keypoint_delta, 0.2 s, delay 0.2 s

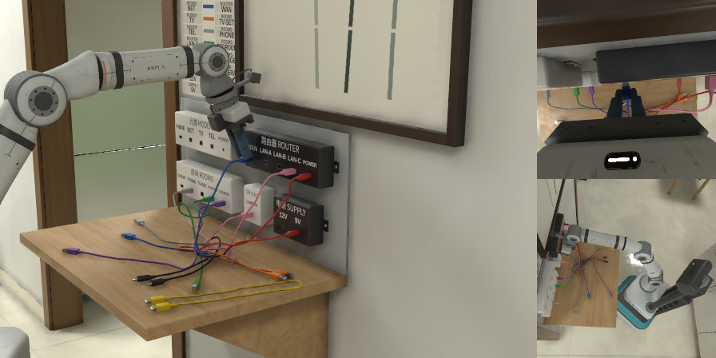R -56 345 1708, 31 93 21, 57 -1 -82, 14. Base. Camera 564, 0 23 97, 100 0 0

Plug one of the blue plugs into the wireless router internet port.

R509501506509498491493499513 B500500500
